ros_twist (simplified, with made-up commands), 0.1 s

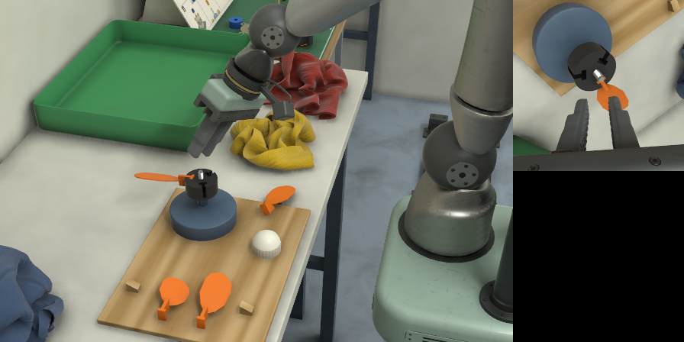R 433 138 136, 47 23 -85, 32 85 41, 20. Camera 74 1066 816, 22 -77 -59, -96 -27 -1

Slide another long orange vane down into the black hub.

twist: {linear: {x: -0.092, y: -0.069, z: 0.001}, angular: {x: 1.29, y: 1.04, z: -0.96}}
gripper: {position: 0.020}
